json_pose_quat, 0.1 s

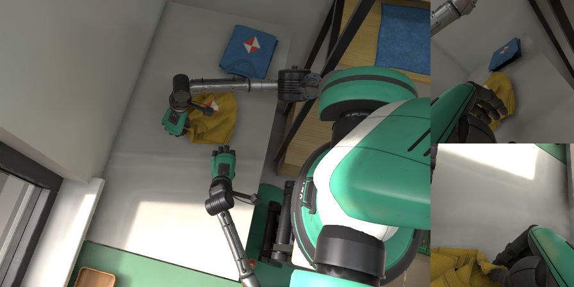R 456 -222 67, -12 -31 -94, 31 89 -33, 0, tips 18 41 125, 22 55 127, 4 48 125, -13 47 122, -28 49 109. L 281 -127 80, 4 -31 -95, -13 94 -31, 40, tips 15 -20 124, 21 -74 126, 4 -74 125, -12 -75 122, -27 -76 110. Base. Camera 247 195 1199, 8 -32 -94, -97 -24 0
{"right": {"position": [0.456, -0.222, 0.067], "rotation": [0.033, -0.166, -0.972, 0.166], "gripper": 0.000, "thumb": [0.018, 0.041, 0.125], "index": [0.022, 0.055, 0.127], "middle": [0.004, 0.048, 0.125], "ring": [-0.013, 0.047, 0.122], "little": [-0.028, 0.049, 0.109]}, "left": {"position": [0.281, -0.127, 0.080], "rotation": [0.009, -0.065, 0.986, -0.156], "gripper": 0.040, "thumb": [0.015, -0.020, 0.124], "index": [0.021, -0.074, 0.126], "middle": [0.004, -0.074, 0.125], "ring": [-0.012, -0.075, 0.122], "little": [-0.027, -0.076, 0.110]}, "base": [0.000, 0.000, 0.000]}

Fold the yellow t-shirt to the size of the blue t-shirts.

{"right": {"thumb": [0.022, 0.087, 0.095], "index": [0.018, 0.024, 0.111], "middle": [0.005, 0.035, 0.117], "ring": [-0.013, 0.047, 0.121], "little": [-0.028, 0.050, 0.109]}, "left": {"position": [0.282, -0.130, 0.080], "thumb": [0.015, -0.019, 0.124], "middle": [0.004, -0.075, 0.125]}}
